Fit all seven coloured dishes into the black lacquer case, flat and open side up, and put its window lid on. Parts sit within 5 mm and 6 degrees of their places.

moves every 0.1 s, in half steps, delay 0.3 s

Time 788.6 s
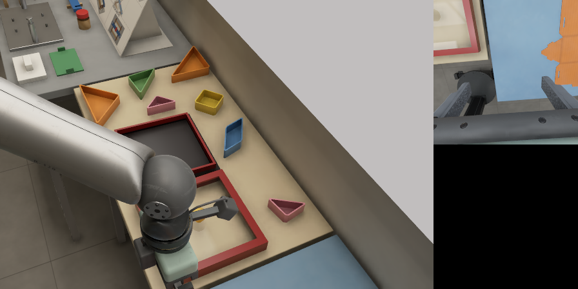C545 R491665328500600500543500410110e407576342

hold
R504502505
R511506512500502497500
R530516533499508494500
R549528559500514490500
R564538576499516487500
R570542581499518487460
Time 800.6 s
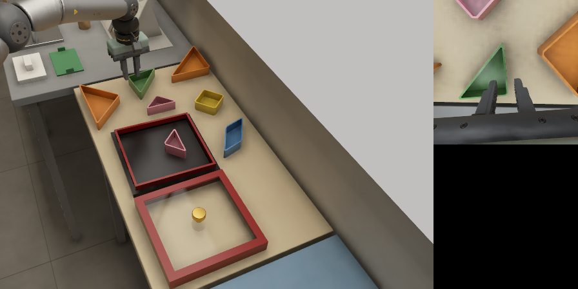C545 R448705515500600500415500447026e401623441

R498522499
R500518500
R500512500
R500508500
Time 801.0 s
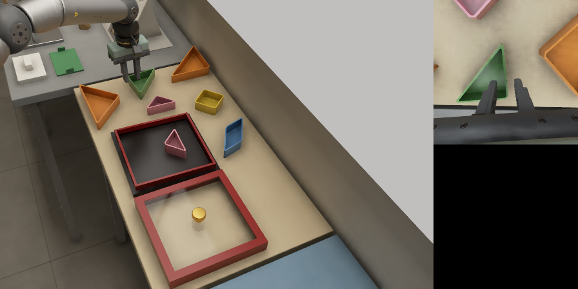C545 R448709515500600500415500447026e401624442

R500506500501498498474
hold
R500498500500500500500
hold
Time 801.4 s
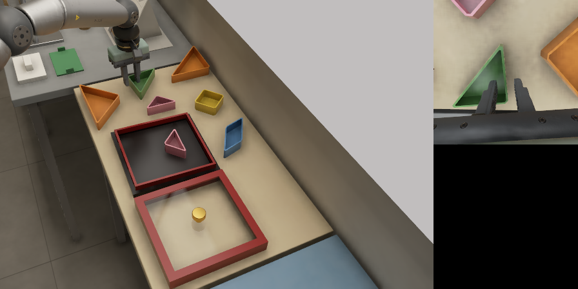C545 R448711515500600500415500447026e401625442

R500498500
R500484500
R500466500
R500452500
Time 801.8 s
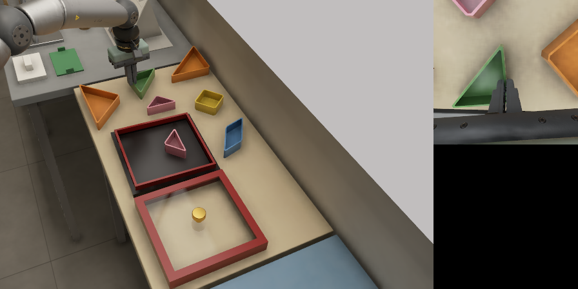C545 R448711515500600500415500447002e401625442

R501446498500498500500
R507448490500490500500
R517456480500478500500
R532474461500456500500
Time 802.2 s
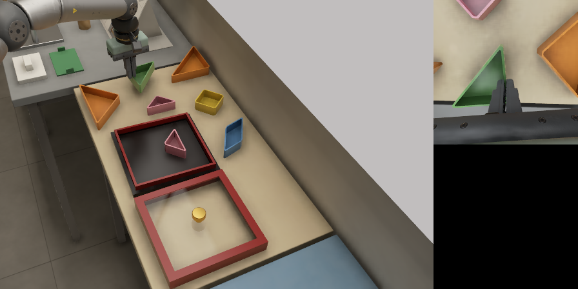C545 R448703515500600500415500447002e401622441

R543490445500438500500
R549496437500428500500
R550498435500424500500
R553500435500424500500e543476452
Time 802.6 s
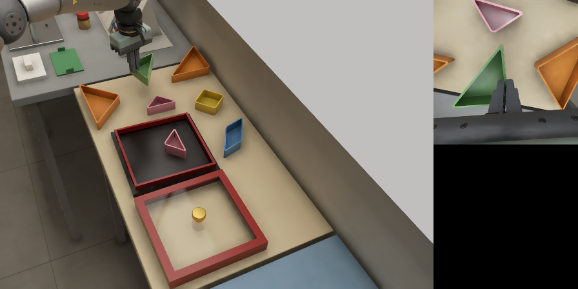C545 R453696508500600500432500427002e403615437

R553500435500424500500
R551500433500424500500
R551500433498422499500
R553498435498422499500
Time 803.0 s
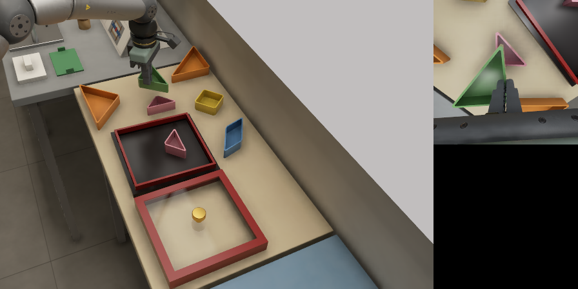C545 R465695494500600501483501401002e411608427

R551500433500424500500
R551500433500424500500
R551500433500424500500
R553500435500424500500
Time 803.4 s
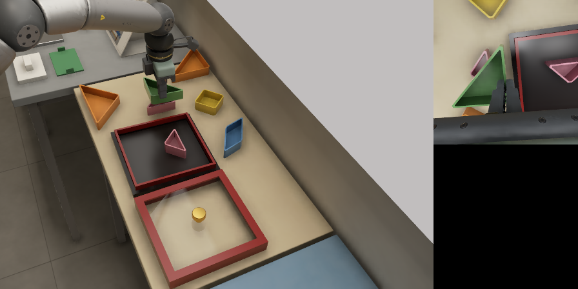C545 R475695481500600500535500406002e419605417

R553500435500422500500
R553500435500422500500
R551502433500424500500
R550506435500424500500
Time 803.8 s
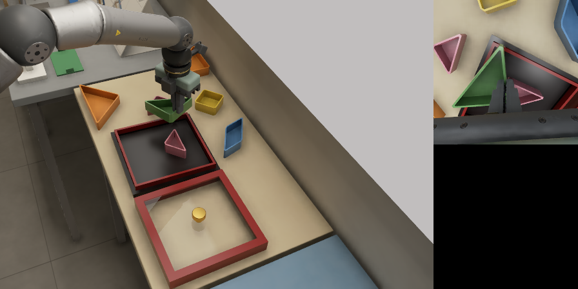C545 R488695464500600500585500448002e427604406

R549510437500426500500
R543512445500436500500
R534512458501448498500
R521508473500466497500
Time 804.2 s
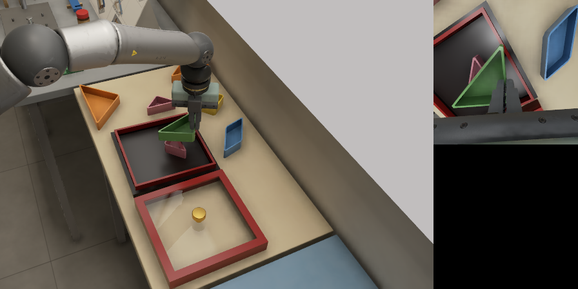C545 R499696449500600500600500504002e434607395

R509506487498484499500
R503504495500494500500
hold
hold
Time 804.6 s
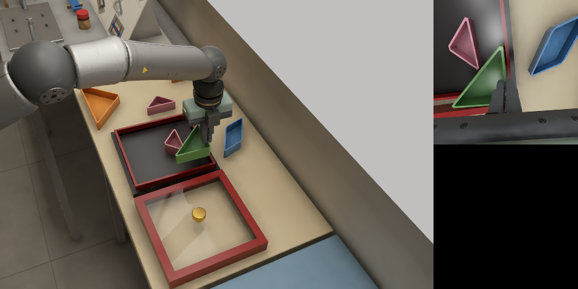C545 R506699441501600500593499537002e438610388

hold
R500506500499500502500
R500514500
R500522500
R500524500
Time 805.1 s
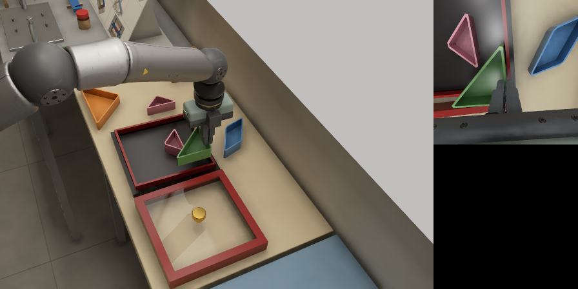C545 R506699441500600501592499539002e439610388

R500530500
R500532500
R503524500
R506514499
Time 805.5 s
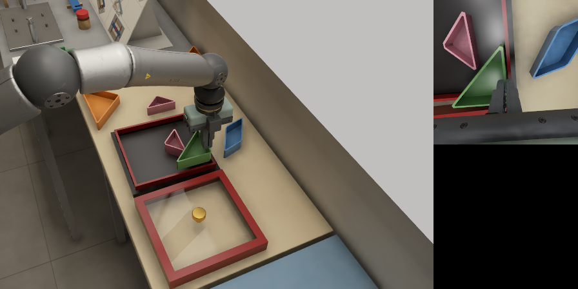C545 R506703441500600500592500539002e440612388

R504510498
R501506498
hold
hold
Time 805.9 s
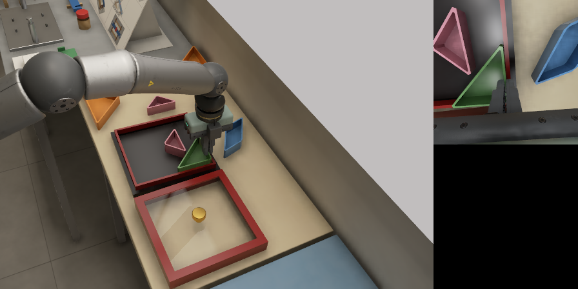C545 R507709440500600500592500539002e441615389

R500500500500500500511
hold
hold
hold
R500494500
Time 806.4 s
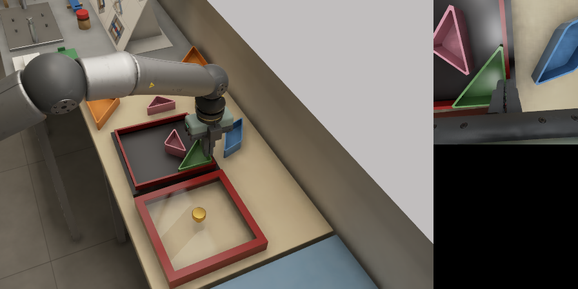C545 R507710440500600500592500539002e441616389

R500480500
R499470504
R499466512501504498500
R495472535505514496500
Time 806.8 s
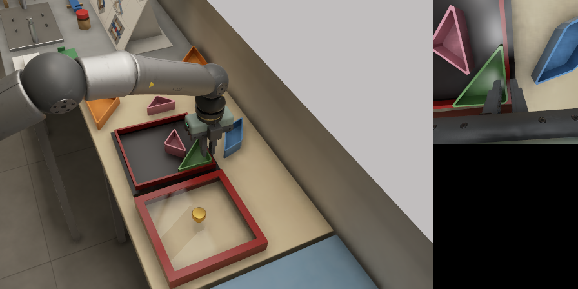C545 R507709440500600500592500539013e441615389

R492484568511526495500
R489494592515536496513
R487500606518542498500
R487500610518544498500e492526546
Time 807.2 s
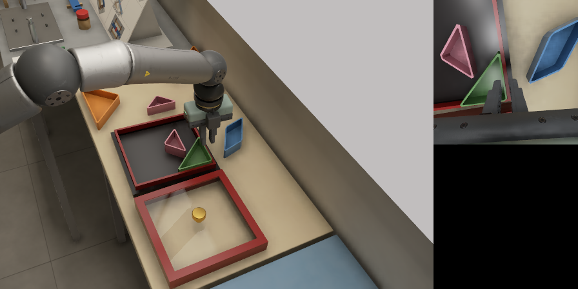C545 R506702444501600502594498534013e439612390

R487500613521544498500
R488504611523542499500
R487506610522542500500
R488512601519538504500
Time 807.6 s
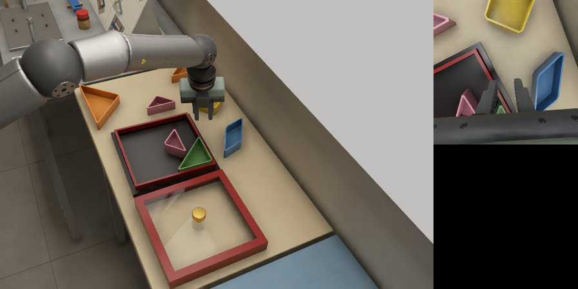C545 R504702467506599513600494503026e437616400

R489512585518532503500
R494510561513524502500
R496506534509512501500
R500504514504504501500
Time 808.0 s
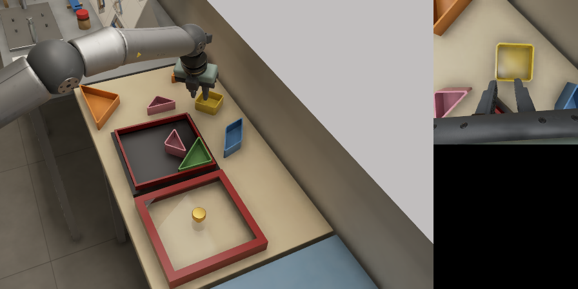C545 R501703493512595527595497468026e434624412

hold
hold
hold
hold
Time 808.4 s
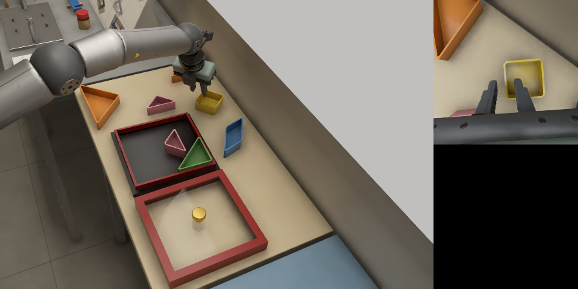C545 R500705500514594532591500459026e433629416

R500510500
R500520497
R500530497
R500532500
R500530500
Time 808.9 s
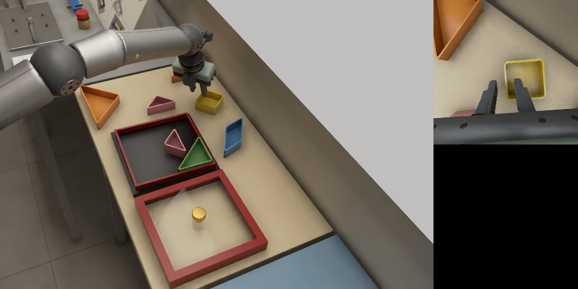C545 R500706500513594532592500460026e433629416

R500520500
R500512500
R500506500500500500474
R500502500
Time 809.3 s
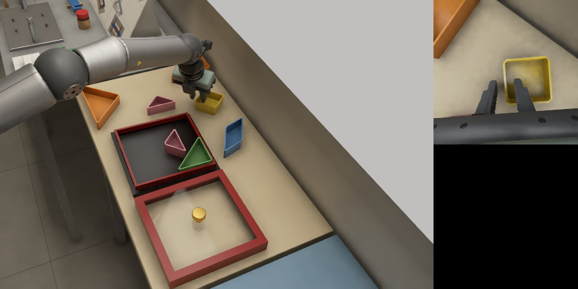C545 R500713500513594531592500460026e433632417

hold
hold
R500498500
R500484500
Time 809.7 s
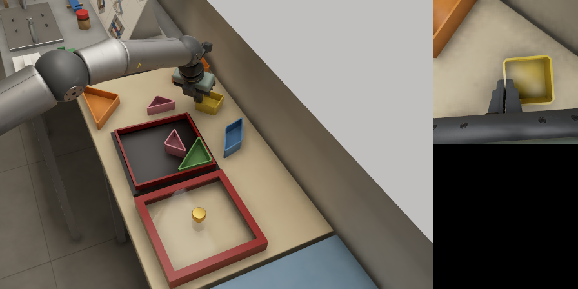C545 R500714500513594532592500460002e434633417

R500466500
R500452500
R498446499
R493448485
R487456466
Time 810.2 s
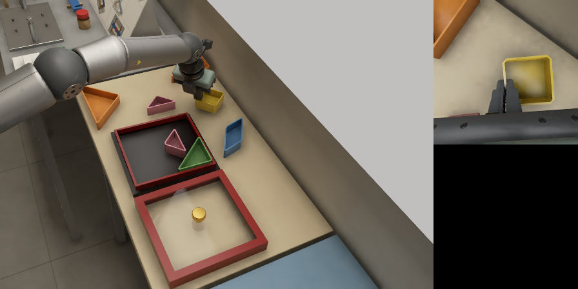C545 R500711500513594532592500460002e433631417

R475472434
R463488406
R456496389500498500500
R452500386
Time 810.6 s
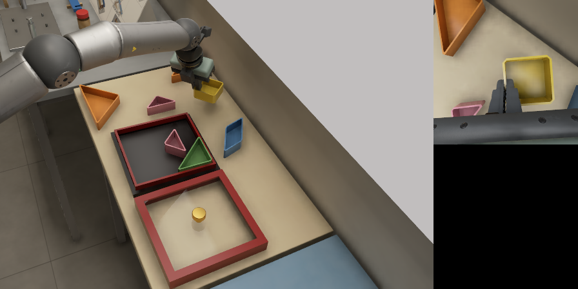C545 R498699496514594532591500460002e432621413

R452502386499498502500
R452504386
R452508386499498502500
R453512392
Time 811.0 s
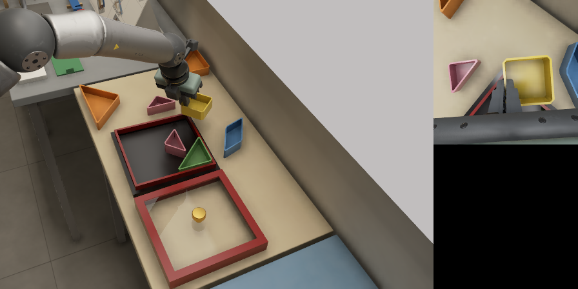C545 R489698473514594532592500460002e429599395

R460514407499498502500
R469514425
R482510453
R492504477
